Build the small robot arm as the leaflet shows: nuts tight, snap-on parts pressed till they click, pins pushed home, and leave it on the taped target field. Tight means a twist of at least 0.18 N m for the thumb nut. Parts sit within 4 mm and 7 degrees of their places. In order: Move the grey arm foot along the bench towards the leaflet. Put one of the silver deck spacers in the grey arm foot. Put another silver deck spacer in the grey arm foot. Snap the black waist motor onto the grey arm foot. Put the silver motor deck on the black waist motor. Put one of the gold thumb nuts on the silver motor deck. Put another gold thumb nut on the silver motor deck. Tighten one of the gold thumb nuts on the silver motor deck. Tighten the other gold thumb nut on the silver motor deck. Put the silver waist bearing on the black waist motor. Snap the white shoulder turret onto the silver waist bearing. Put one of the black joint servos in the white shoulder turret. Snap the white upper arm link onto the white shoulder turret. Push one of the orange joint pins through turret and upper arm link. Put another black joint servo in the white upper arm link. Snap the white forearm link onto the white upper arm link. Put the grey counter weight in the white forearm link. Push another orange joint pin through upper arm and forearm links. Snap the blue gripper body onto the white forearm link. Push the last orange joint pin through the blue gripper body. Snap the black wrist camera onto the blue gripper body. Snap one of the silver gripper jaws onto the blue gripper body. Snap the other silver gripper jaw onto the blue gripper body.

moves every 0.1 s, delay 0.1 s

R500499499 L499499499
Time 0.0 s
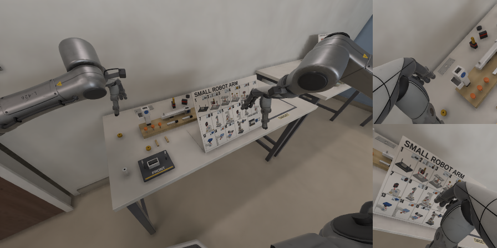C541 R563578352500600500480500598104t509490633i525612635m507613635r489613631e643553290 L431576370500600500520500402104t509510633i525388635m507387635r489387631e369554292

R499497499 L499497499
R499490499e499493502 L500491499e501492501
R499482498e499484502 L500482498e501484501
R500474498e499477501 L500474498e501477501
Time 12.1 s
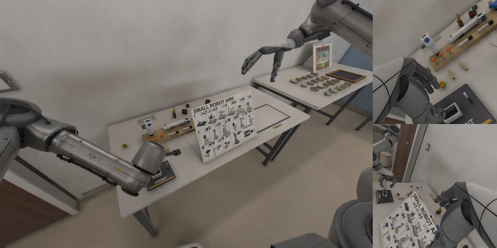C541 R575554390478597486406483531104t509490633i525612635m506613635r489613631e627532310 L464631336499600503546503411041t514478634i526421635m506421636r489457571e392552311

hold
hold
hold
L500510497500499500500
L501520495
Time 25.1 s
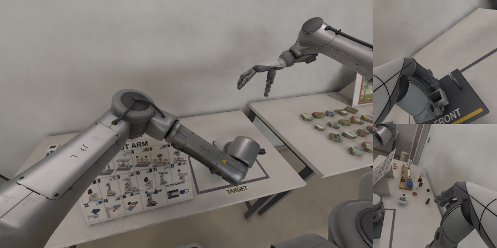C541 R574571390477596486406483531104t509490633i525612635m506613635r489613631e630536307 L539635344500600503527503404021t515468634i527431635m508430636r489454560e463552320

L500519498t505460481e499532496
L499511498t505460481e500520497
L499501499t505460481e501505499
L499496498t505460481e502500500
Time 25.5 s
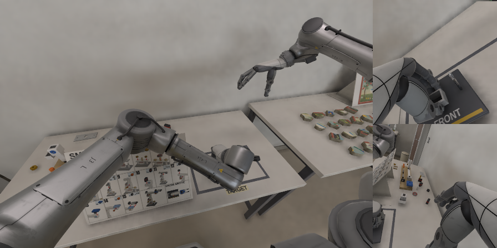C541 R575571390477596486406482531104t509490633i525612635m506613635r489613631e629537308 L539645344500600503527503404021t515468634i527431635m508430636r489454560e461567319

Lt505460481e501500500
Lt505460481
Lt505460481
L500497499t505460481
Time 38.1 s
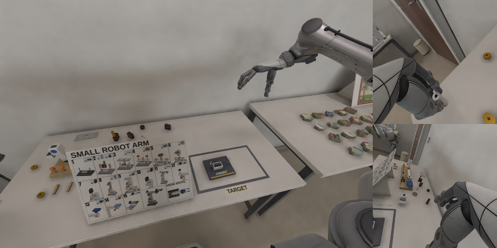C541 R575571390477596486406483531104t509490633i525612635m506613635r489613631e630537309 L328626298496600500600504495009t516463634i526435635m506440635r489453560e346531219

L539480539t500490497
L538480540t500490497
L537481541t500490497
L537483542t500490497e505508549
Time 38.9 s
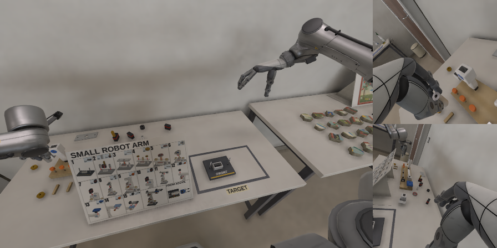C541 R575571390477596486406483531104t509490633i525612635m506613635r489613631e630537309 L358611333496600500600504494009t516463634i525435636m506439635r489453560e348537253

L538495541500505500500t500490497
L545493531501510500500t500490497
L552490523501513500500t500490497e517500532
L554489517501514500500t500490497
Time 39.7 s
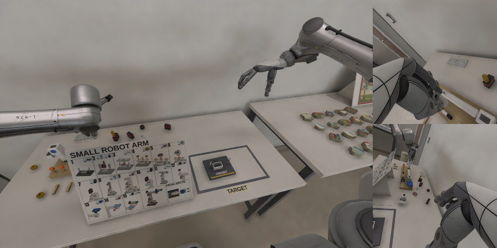C541 R575571390477596486406483531104t509490633i525612635m506613635r489613631e630537308 L396604357496600502595505468009t516463634i525435636m506439635r489453560e362540283

L556486508500516499500t499490497
L556486507500517499500t499490497
L555486507501517499500t499490497e526496525
L555486507501517500500t499490497e526494524
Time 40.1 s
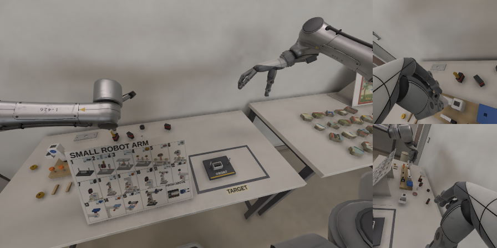C541 R575571390477596486406483531104t509490633i525612635m506613635r489613631e630537308 L420599361496600502585505448009t516463634i525435636m506439635r489453560e371538294

L555487506500517500500t499490497e527493523
L556487505500517499500t499490497e528496522
L556487504500517499500t499490497e529496521
L556488504501518499500t499490497e531496520
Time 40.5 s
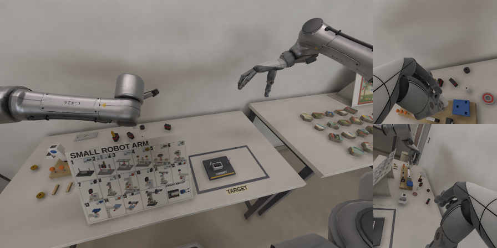C541 R575571390477596485406483531104t509490633i525612635m506613635r489613631e630537308 L443594364496600503570505429009t516463634i525435636m506439635r489453560e383535303

L557488503501518499500t499490497e532496519
L557490502501517499500t499490497e533497518
L557491501500517499500t499490497e534497517
L556493501500518499500t499490497i499508497e535500516
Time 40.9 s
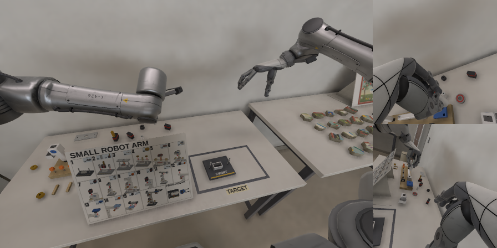C541 R575571390477596486406483531104t509490633i525612635m506613635r489613631e630537308 L467589366498600505550505414009t516463634i525435636m506439635r489453560e396533311

L556494500501518499500t498490497e533501514
L557496498501517499500t498490497e534502513
L557499495501517499500t498490497e536503512
L557502494501517499500t498490497e536506511
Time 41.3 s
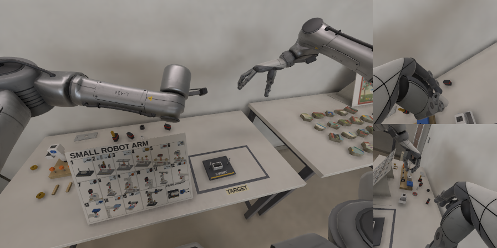C541 R575571390477596486406483531104t509490633i525612635m506613635r489613631e630537308 L490587366499600505527505404009t516463634i526436635m506439635r489453560e410532317

L557505492501517499500t498490497e537508510
L555509489500517498500t498490497e536509508
L553514485500517498500t498490497
L551519482501516499500t498490497
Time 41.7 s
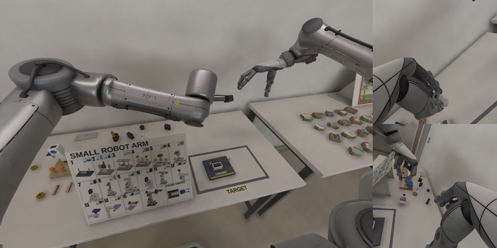C541 R575571390477596486406483531104t509490633i525612635m506613635r489613631e630537308 L514590363500600505503505400009t516463634i526436635m506439635r489453560e425534321

L548523480501516499500t498490497
L546527479500516499500t498490497
L543531479500515498500t498490497e528523502
L541534480500514498500t498490497e529523500
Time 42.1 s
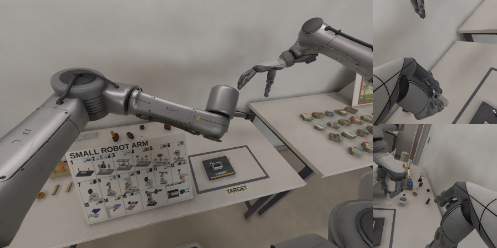C541 R575571390477596486406483531104t509490633i525612635m506613635r489613631e630537308 L535599356501600505480505402009t516463634i526436635m506439635r489453560e439541323

Re498507504 L535537483501513499500t498490497e525526499
L528540486501512499500t498490497e519530498
L517536492500510498500t498490497e509527498
L506536495500507499500t498490497e502527498
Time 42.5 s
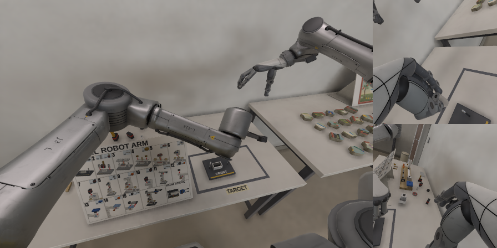C541 R575571390477596486406482531104t509490633i525612635m506613635r489613631e629538308 L550614349503600505462505408009t516463634i526436635m506439635r489453560e449550323

L500528498500504499500t498490497e501520499
Re497501504 L498521499t498490497
L499509500t498490497
Lt498490497m500502499
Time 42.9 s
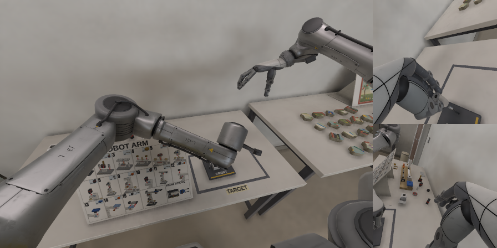C541 R575571390477596485406483531104t509490633i525612635m506613635r489613631e630537308 L552625348504600504456505411009t516463634i526436635m506439635r489453560e451557322

Lt498490497
Lt498490497
Lt498490497m500503499
Lt497492497i499506498m500502499
L498499499t497493498i499505498
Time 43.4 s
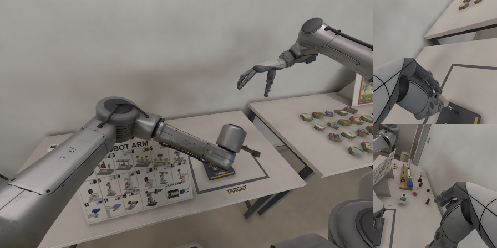C541 R575571390477596486406483531104t509490633i525612635m506613635r489613631e630537308 L552627348504600504456505410009t516463634i526436635m507439635r489453560e451558322

Lt497493498
L498499498t497493498
Lt497492498i499505499
Lt497492498
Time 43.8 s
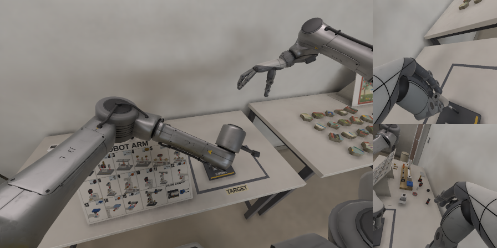C541 R575571390477596486406483531104t509490633i525612635m506613635r489613631e630537308 L552627348504600504456506410010t516464634i526436635m507439635r489453560e450559322

Lt497492498
Lt497493497e502497500
Lt497492497e506486501
Lt497492497e509476501
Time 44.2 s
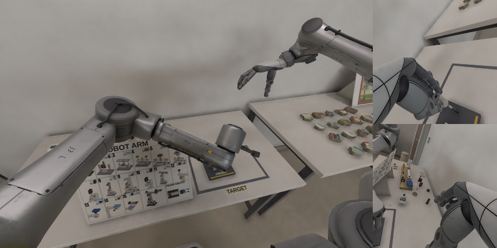C541 R575571390477596486406483531104t509490633i525612635m506613635r489613631e630537308 L552627348504600504456505410010t516463634i526436635m507439635r489453560e450558322

Lt497492498e508478500
Lt497492498i499506498
Lt497492498
Lt497492498
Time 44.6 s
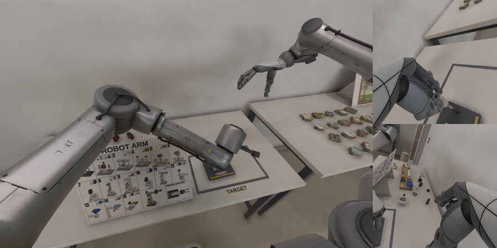C541 R575571390477596486406483531104t509490633i525612635m506613635r489613631e630537308 L552627348504600504456506410010t516463634i526436635m507439635r489453560e452550322

Lt497492497
Lt497492497
L499499499t497492497
L500502499t497492498
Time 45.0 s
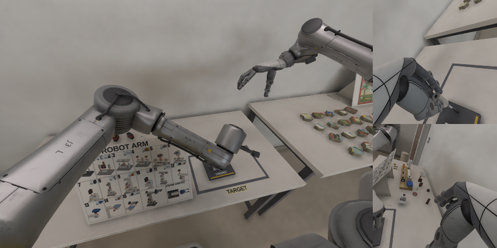C541 R575571390477596485406483531104t509490633i525612635m506613635r489613631e630537308 L552627348504600504456505410009t516463634i526436635m507439635r489453560e452551322

L500505499499500500500t497492498
L500507499t497492498
L499506499t497492498
L499506499t497492498
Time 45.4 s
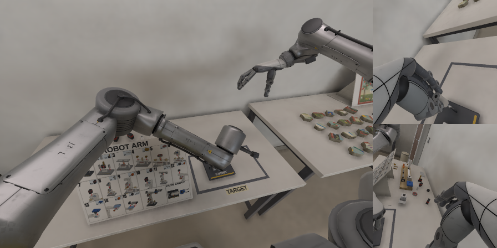C541 R575571390477596486406483531104t509490633i525612635m506613635r489613631e630537308 L552630348504600503456504410010t516464634i526436635m507439635r489453560e453552322

L499506498t497492498
L499506498t497492497
L499504499t497492497
Lt497492497
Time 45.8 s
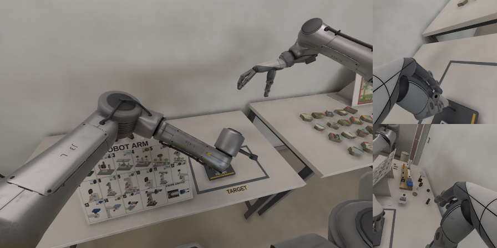C541 R575571390477596486406483531104t509490633i525612635m506613635r489613631e630537308 L552633348504600503456504410009t516463634i526436635m507439635r489453560e453554322

Lt497492498
Lt497493498
Lt497493498
L499501498t497493498i498505498
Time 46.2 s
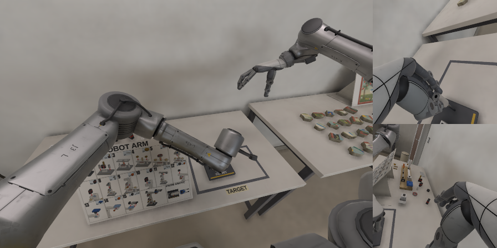C541 R575571390477596486406483531104t509490633i525612635m506613635r489613631e630537308 L552633348504600503456505410010t516464634i526436635m507439635r489453560e453555322

L499507498t497493498
L500513499t497492498
L500516499t497492498
L499518499t497492498e504513498
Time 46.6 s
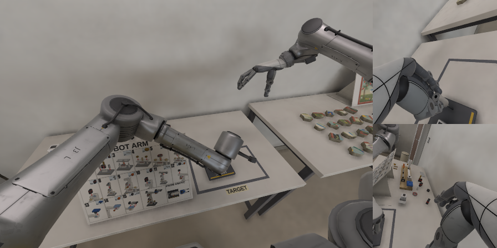C541 R575571390477596486406483531104t509490633i525612635m506613635r489613631e630537308 L552637348504600503456504410010t516464634i525436635m507439635r489453560e453557322

L498518499t497492498e503513498
L499516499t497492498r500500501e504512498
L499513499t497492498m500501500
L499510499t497493498
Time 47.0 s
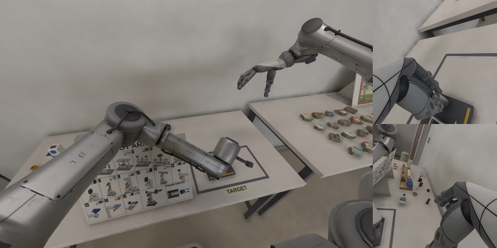C541 R575571390477596486406483531104t509490633i525612635m506613635r489613631e630537308 L552644348504600503456504410010t516464634i525436635m507439635r489453561e454562321

L499507499t497493498
L499504499t497493497
Lt497493497
Lt497493498
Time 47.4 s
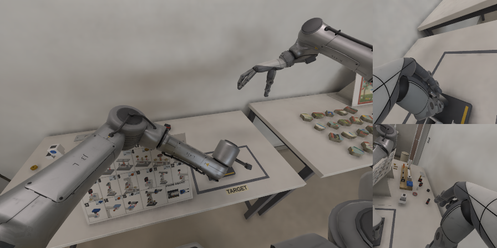C541 R575571390477596486406483531104t509490633i525612635m506613635r489613631e630537308 L552647348504600503456505410010t516464634i525436635m507439635r489453561e454565321

Lt497493498
Lt497493498
Lt498495499i500503499
Lt500499500i500501500m500501500
Lt500501500i500499500m500499500
hold
Lt500501500i500499500m500498500
Lt500501500i500499500m500498500
Lt499504500i500496500m500496500
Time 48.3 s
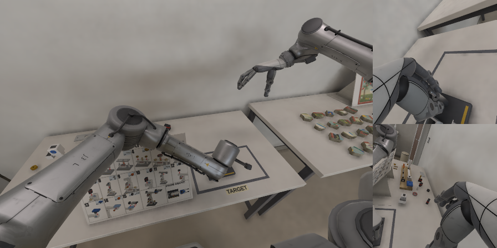C541 R575571390477596486406483531104t509490633i525612635m506613635r489613631e630537308 L552647348504600503456505410013t516465634i525434635m507438635r489453561e454565321

Lt499506500i500494500m500491500r500502504
Lr500501506
Lt500502500m500494500r500501506
Lr500501505
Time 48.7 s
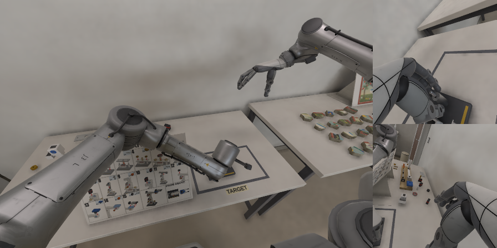C541 R575571390477596486406483531104t509490633i525612635m506613635r489613631e630537308 L552647348504600503456505410026t515471634i525428635m507429635r489455566e454565321

Lr500502504
L499495499r500501503
L499484499500499500500
L496472501500496500500r500500501e499481503
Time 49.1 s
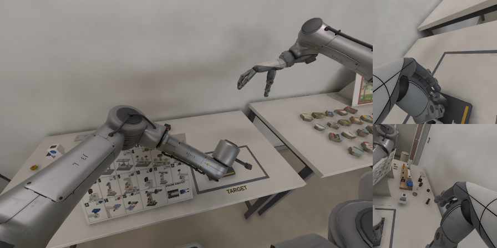C541 R575571390477596486406483531104t509490633i525612635m506613635r489613631e630537308 L552646348504600503456505410027t515471634i525428635m507428635r489456571e454565321

L488464505500491500500e495475504
L479461511500487500500e489472504
L470461517500483501500
L465464520500481501500
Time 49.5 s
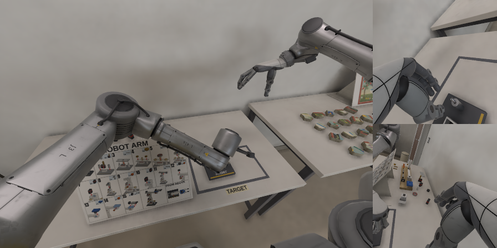C541 R575571390477596486406482531104t509490633i525612635m506613635r489613631e629537308 L546631351504600504469505405027t515471634i525428635m507428635r489457571e451555322

L463467521500480501500
L463470522500480501500
L464472521500481501500e487480500
L463473520500481501500
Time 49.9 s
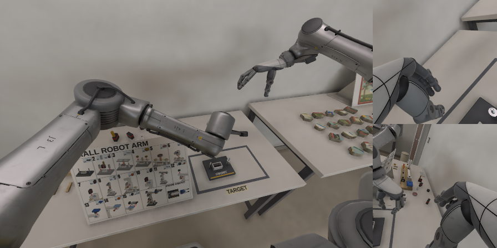C541 R575571390477596486406483531104t509490633i525612635m506613635r489613631e630537308 L531619360502600505496505400027t515471634i525428635m507428635r489457571e443547323

L462474519500480501500
L460477518500480501500
L459481516500480501500
L456483513500481501500e483490498
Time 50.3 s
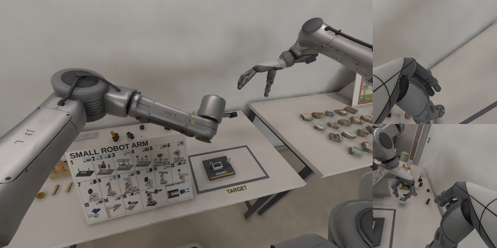C541 R575571390477596486406482531104t509490633i525612635m506613635r489613631e630537308 L516609369501600505523505403027t515471634i525428635m507428635r489457571e436540323

L454487509500481501500e480490497
L453490506500480500500e480493497
L452493504499480500500
L450496501499480501500
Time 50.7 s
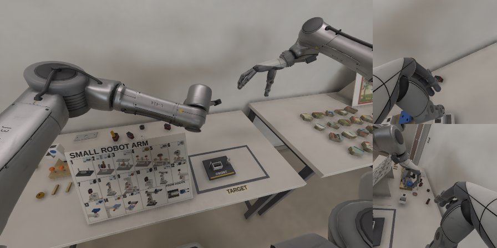C541 R575571390477596486406482531104t509490633i525612635m506613635r489613631e630537308 L498604372500600505549504413027t515471634i525428635m507428635r489457571e427536321

L448500498499480501500
L448503495500481501500e473501494
L448506493500482501500e473501493
L451508491499483501500
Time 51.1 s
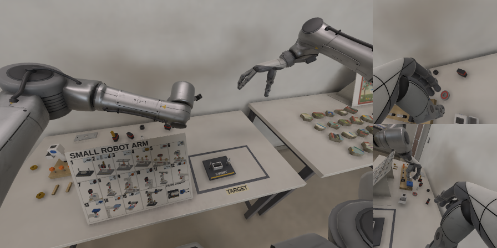C541 R575571390477596486406482531104t509490633i525612635m506613635r489613631e630537308 L477604372498600504570504429027t515471634i525428635m507428635r489457571e416536319

L458509491499485501500
L466508492499488501500
L474506493500491500500
L482504494500494500500
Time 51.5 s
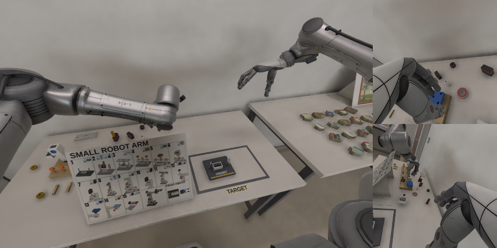C541 R575571390477596486406482531104t509490633i525612635m506613635r489613631e630537308 L462607369497600503582504443027t515471634i525428635m507428635r489457571e406538316

L490502496
hold
hold
hold
